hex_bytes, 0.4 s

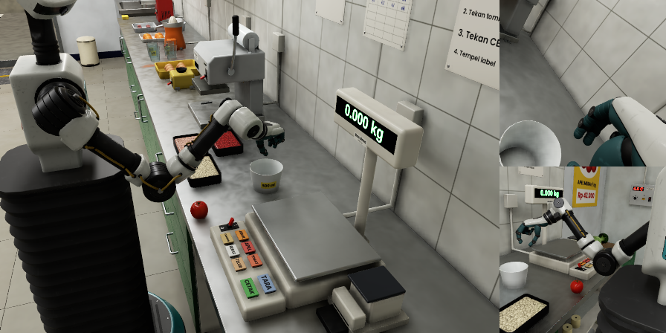R 62 630 1233, 16 95 28, 53 -32 79, 28, tips 15 26 124, 24 69 125, 6 69 124, -10 40 65, -21 39 59. Camera 819, 0 49 87, 100 0 0

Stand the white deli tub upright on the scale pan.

8A47039B27DB85D63CAA5800800800800800800800800800800800800800800800
